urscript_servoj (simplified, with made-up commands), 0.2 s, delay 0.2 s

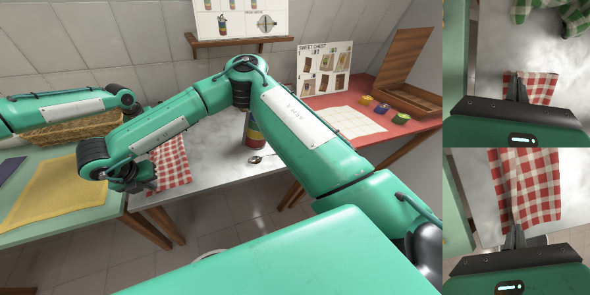R joints 102 -6 -102 100 -88 89 -76, 434 122 36, 18 -20 -96, 0 -98 21, 2. L joints 102 28 -112 81 102 -60 50, 723 122 36, 20 -20 -96, -1 -98 20, 2. Torso joints 492. Base. Camera 132 -22 483, 65 -21 -73, -30 -95 0
right: servoj([1.7769, -0.1003, -1.7766, 1.7506, -1.5306, 1.5590, -1.3301])
right: rq_move(251)
left: servoj([1.7834, 0.4867, -1.9482, 1.4051, 1.7794, -1.0493, 0.8748])
left: rq_move(251)
set_torso([0.492])
set_base([0.000, 0.000, 0.0000])

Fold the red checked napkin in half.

right: servoj([1.7656, -0.1288, -1.7884, 1.7215, -1.5392, 1.5576, -1.3281])
right: rq_move(255)
left: servoj([1.7699, 0.5039, -1.9492, 1.4089, 1.7702, -1.0378, 0.8652])
left: rq_move(255)
set_base([0.000, 0.000, 0.0004])
